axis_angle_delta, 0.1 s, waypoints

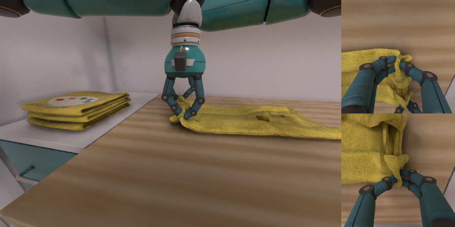R 606 -38 43, -1 1 -100, 13 99 1, 0, tips 0 -8 143, 12 9 145, -12 9 145. L 458 -31 43, 0 -1 -100, 25 97 -1, 2, tips 0 9 143, 12 -10 145, -12 -9 145. Base. Head 0 22. Camera 186 0 150, 93 0 -38, 0 -100 0

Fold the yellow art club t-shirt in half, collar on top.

right position: 0.0 -1.0 2.0; rotation: 0.98 -0.18 -0.10 1.5; gripper: 0.0; thumb: 0.0 1.7 -0.9; index: 0.0 -1.4 -0.7; middle: 0.0 -1.4 -0.6
left position: 0.0 -1.0 2.0; rotation: -0.95 0.32 0.01 1.8; gripper: 0.0; thumb: 0.0 -1.9 -1.0; index: 0.0 1.6 -0.7; middle: 0.0 1.5 -0.6
base: 0.0 0.0 0.0
head: -0.1 0.1
